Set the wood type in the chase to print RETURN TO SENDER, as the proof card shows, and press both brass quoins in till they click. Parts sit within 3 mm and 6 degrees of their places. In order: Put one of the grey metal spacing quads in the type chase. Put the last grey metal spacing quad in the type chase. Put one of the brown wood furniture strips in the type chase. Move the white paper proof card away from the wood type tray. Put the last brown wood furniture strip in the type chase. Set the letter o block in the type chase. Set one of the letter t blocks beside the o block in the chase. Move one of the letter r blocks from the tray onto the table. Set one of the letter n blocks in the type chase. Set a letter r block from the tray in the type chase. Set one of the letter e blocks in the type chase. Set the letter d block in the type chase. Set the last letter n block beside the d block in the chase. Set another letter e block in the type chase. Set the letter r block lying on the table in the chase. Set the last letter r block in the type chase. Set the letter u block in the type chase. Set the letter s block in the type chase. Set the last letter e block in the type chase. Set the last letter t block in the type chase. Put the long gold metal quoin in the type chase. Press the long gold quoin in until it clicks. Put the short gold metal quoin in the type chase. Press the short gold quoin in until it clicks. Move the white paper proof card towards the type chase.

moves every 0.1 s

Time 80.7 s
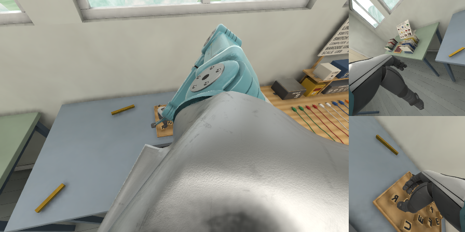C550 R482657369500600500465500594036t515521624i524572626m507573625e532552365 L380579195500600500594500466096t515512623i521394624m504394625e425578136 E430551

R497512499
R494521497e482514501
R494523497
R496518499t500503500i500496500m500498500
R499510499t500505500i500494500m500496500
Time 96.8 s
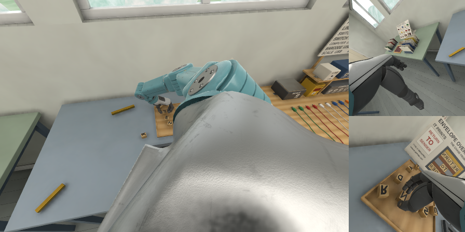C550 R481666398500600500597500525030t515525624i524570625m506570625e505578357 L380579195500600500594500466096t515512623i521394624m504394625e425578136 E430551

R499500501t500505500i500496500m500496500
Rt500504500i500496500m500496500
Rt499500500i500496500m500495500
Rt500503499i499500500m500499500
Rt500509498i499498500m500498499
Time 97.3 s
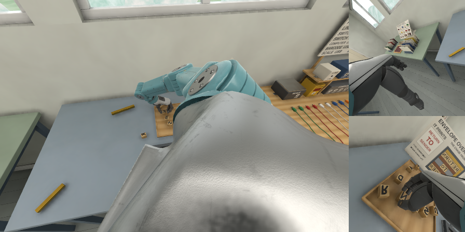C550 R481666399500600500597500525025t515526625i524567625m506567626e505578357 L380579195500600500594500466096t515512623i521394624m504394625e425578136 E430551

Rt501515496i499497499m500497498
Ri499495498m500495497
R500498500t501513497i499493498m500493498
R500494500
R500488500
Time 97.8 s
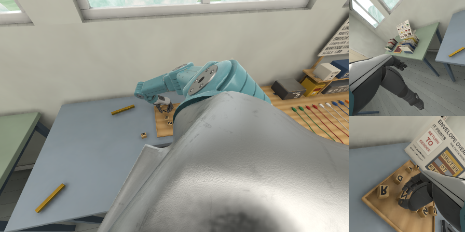C550 R481665398500600500597500525023t515529624i523567625m507567625e506577358 L380579195500600500594500466096t515512623i521394624m504394625e425578136 E430551

R500482500
R498479491500494500500e516482510
R495480475500483500500
R493483457500472500500
R492487444499464500500
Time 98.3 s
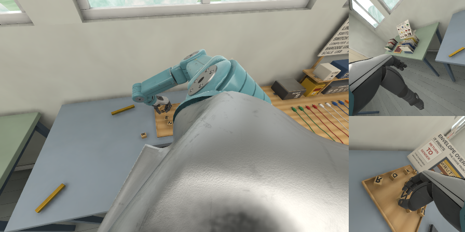C551 R479655386500600501585499552023t515529624i523567625m507567625e515569362 L380579195500600500594500466096t515512623i521394624m504394625e425578136 E430551

R491491437499460500500
R489495435499458500500
R489499434499457500500
R489501434499457500500e497510496
R489503436499459500500e492515494
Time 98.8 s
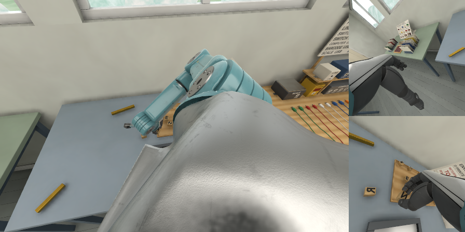C550 R473653352500600501524500597023t515529624i523567625m507567625e520569362 L380579195500600500594500466096t515512623i521394624m504394625e425578136 E430551

R489506440499461500500e490519492
R492509451500468500500
R495510467500479500500
R497509482499488500500
hold
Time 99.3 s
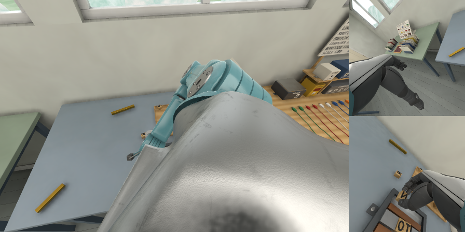C550 R470657333500600500482500598023t515529624i523567625m507567625e516577358 L380579195500600500594500466096t515512623i521394624m504394625e425578136 E430551

hold
hold
R500500500
R500501500
R500507500
R500514500
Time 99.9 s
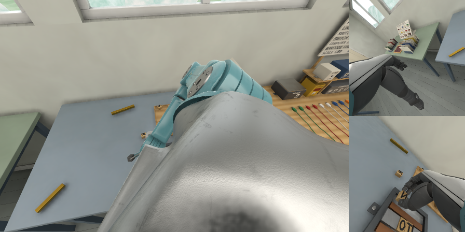C550 R470658333500600500482500598023t515529624i523567625m507567625e516578358 L380579195500600500594500466096t515512623i521394624m504394625e425578136 E430551

R500517500
R500515500
R499510500
R498505500t501510497i500495499m499494498
Rt500504499i500498499m500498499
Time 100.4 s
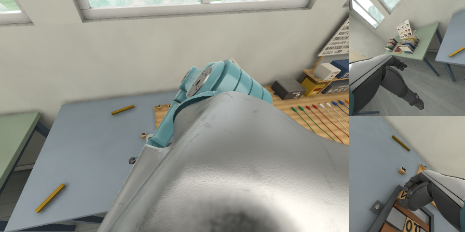C550 R470665333500600500482500598023t515528624i524567625m506567625e515581356 L380579195500600500594500466096t515512623i521394624m504394625e425578136 E430551

R498500500t500499500i500501500m500501500
Rt500499500
Rt500498500i500502500m500502500
Rt500498500i500503500m500502500
Rt500497500i500503500m500503500
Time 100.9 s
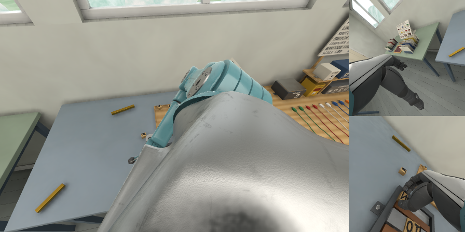C550 R469665333500600500482500598029t515526624i524570625m507570625e515581356 L380579195500600500594500466096t515512623i521394624m504394625e425578136 E430551

Rt501497500i500501500
R500499500i500499500
R500495500
R500490500t500499500
R500485500i500501500
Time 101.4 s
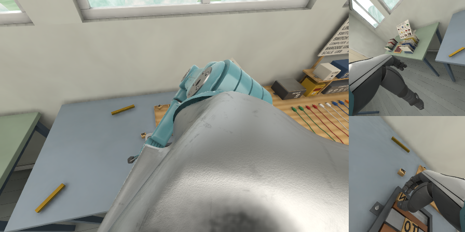C550 R469662333500600500482500598032t516523624i524570625m507571626e515580357 L380579195500600500594500466096t515512623i521394624m504394625e425578136 E430551

R505481508500504500500t500502500i500499500m500499500
R514480525500511500500t500507499i500498500m500497499e513476512
R524483541500519500500t500502500i500499500m500499500e520468515
R531487553500525500500t499499500m500499500e525463514
R534492558500527500500
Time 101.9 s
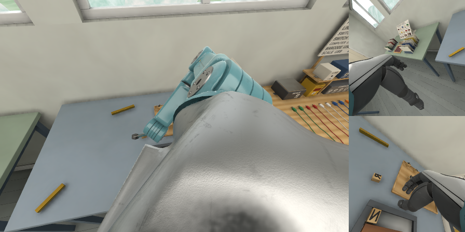C551 R480653351500600500512500599029t515525624i524569625m507570625e523567362 L380579195500600500594500466096t515512623i521394624m504394625e425578136 E430551

R535495560500528500500
R536497560500528500500
R535499560501528500500
R535502559501528499500
R533505556500527499500
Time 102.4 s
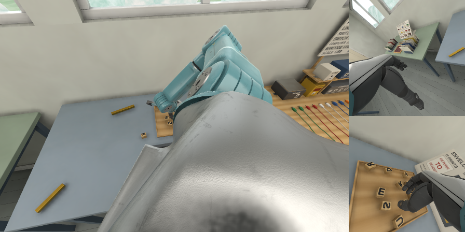C550 R497653380500600500555500583030t515524624i524569625m507569625e533553365 L380579195500600500594500466096t515512623i521394624m504394625e425578136 E430551

R527507547500522500500
R519510532500515500500
R510509518501508500500
R504504507
R501501501
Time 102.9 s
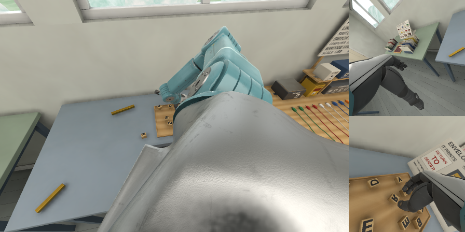C551 R506657395500600500574500567030t515524624i524569625m507569625e533554365 L380579195500600500594500466096t515512623i521394624m504394625e425578136 E430551

hold
hold
R497512502
R495523505500501500500
R496524504
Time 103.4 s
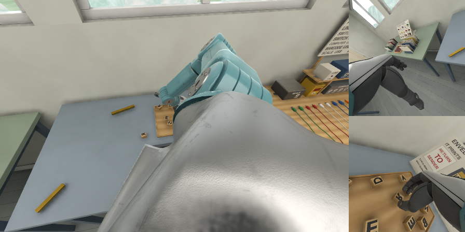C550 R505662396500600500574500567030t515524624i524569625m507569625e530558364 L380579195500600500594500466096t515512623i521394624m504394625e425578136 E430551

R498518502t500502500i500498500m500497500
R499509501t500504500i500496500m500495500
R499503501t500504500i500496500m500495500
R499500501500500500500t500504500i500496500m500495500
Rt500504500i500496500m500495500
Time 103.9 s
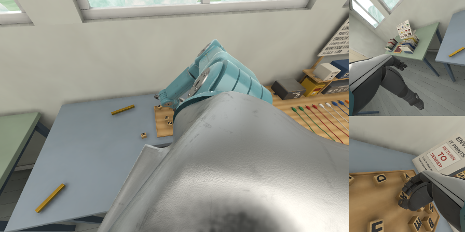C550 R504666397500600500574500567020t515528624i524564625m507563625e528562364 L380579195500600500594500466096t515512623i521394624m504394625e425578136 E430551

Rt500504500i500496500m500495500
Rt500501500i500499500m500499500
Rt500506498i499498499m499498498
Rt501511497i499496499m499495498
Rt501514496i499495498m499494497
R500498500i499494498
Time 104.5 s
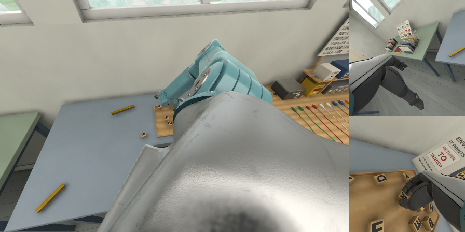C551 R504666397500600500574500567018t515530624i523563625m506562625e528562364 L380579195500600500594500466096t515512623i521394624m504394625e425578136 E430551

R500494500i499493498m500493497
R500488500
R500482500
R493480493500493500500
R481481481500480500500
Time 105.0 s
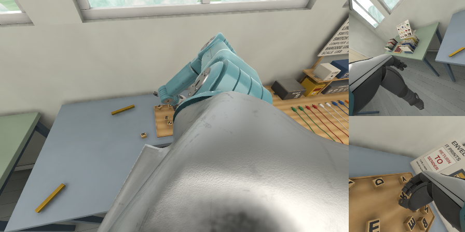C551 R503659396500600500572500569017t515530624i523563625m506562625e531557364 L380579195500600500594500466096t515512623i521394624m504394625e425578136 E430551

R469485468500468500500
R463490459500460500500
R462493455500456500500
R463495453499455500500
R466496452499455500500
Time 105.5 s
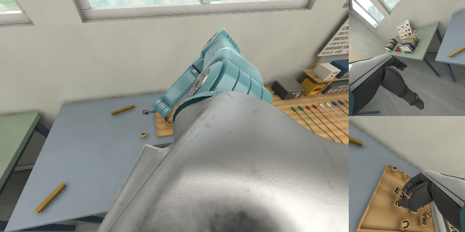C550 R485654375500600500509500600017t515530624i523563625m506562625e532555364 L380579195500600500594500466096t515512623i521394624m504394625e425578136 E430551

R471498450499455500500
R477499448500455500500e499502500
R482499447500455501500
R486499445499455501500
R492501443499455500500
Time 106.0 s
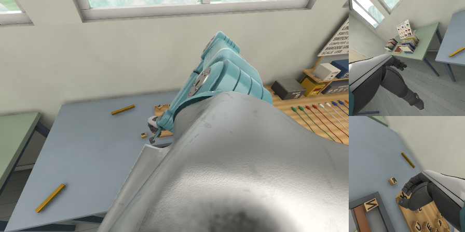C550 R473653347500600501433499574017t515530624i523562625m506562625e533557364 L380579195500600500594500466096t515512623i521394624m504394625e425578136 E430551

R497503442499455500500
R501504441499455500500
R505505441499457500500
R507507444500459500500
R506508455500467500500
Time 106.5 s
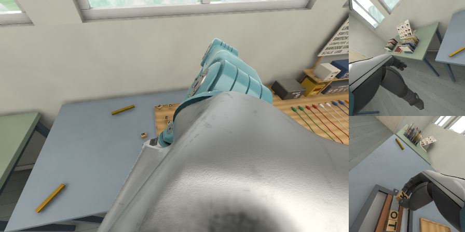C550 R473655317499600501400499504017t515530624i523562625m506562625e532562363 L380579195500600500594500466096t515512623i521394624m504394625e425578136 E430551

R505509470499478499500e491510499
R503508484499488499500e492506500
hold
hold
hold
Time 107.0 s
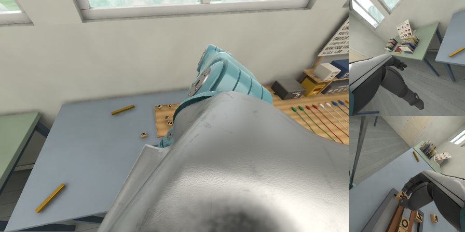C550 R475657308500600500402500482017t515530624i523562625m506562625e529565363 L380579195500600500594500466096t515512623i521394624m504394625e425578136 E430551

hold
R500510500
R499518500
R499519500
R500515500
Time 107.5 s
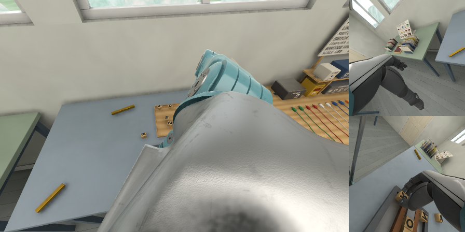C551 R475664308500600500402500482017t515530624i523562625m506562625e528568361 L380579195500600500594500466096t515512623i521394624m504394625e425578136 E430551

R499509499
R498504499t500510498i500496499m500495499
R498501500t500503499i500499499m500498499
Rt500499500i500501500m500501500
Rt500499500i500501500
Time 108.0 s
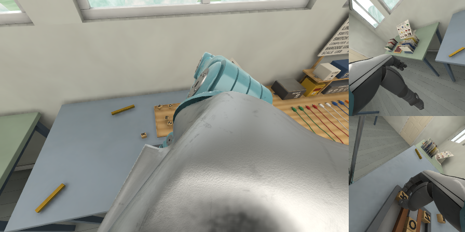C550 R474665308500600500402500482020t515528624i524564625m507563625e527570361 L380579195500600500594500466096t515512623i521394624m504394625e425578136 E430551

Rt500499500i500502500m500502500
Rt500498500i500503500m500502500
Rt500497500m500503500
Rt500498500m500503500
R500498500i500501500
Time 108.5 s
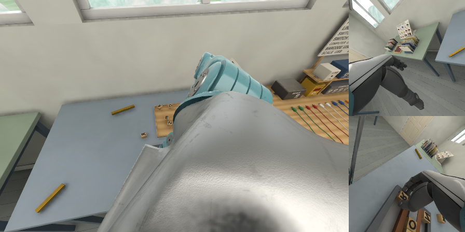C550 R474665308500600500402500482026t515526624i524567625m507567625e527570361 L380579195500600500594500466096t515512623i521394624m504394625e425578136 E430551

R500494500i500501500
R500488500m500501500
R500483500
R505480509500505500500t500499500i500502500m500502500
R513480524500515500500
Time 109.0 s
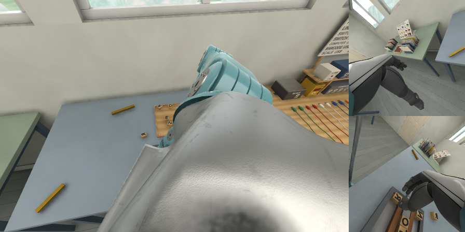C550 R475658309500600500401500485027t515525624i524568625m507568625e530565362 L380579195500600500594500466096t515512623i521394624m504394625e425578136 E430551

R521484540500524500500
R527489551500530500500
R529492556500533500500
R529495558500535500500
R529497558500535500500
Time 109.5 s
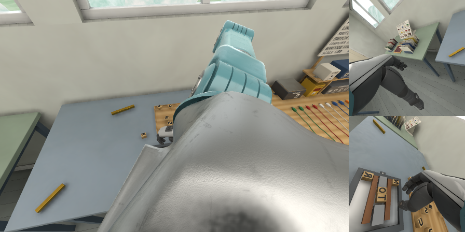C550 R490652338500600499410500544029t515525624i524569625m507569625e539549364 L380579195500600500594500466096t515512623i521394624m504394625e425578136 E430551

R530499558501535500500
R531500557501535500500
R531502557500535500500
R529504556500534500500
R526506553501531500500
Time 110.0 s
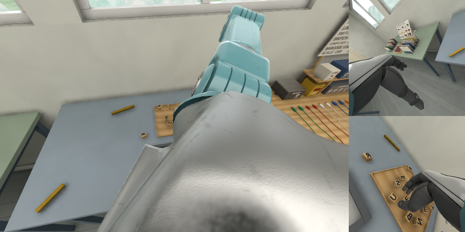C550 R505653369500600499453500588029t515525624i524569625m507569625e542540363 L380579195500600500594500466096t515512623i521394624m504394625e425578136 E430551

R521508542501525500500
R515509528500517499500
R508508514500509499500
hold
hold
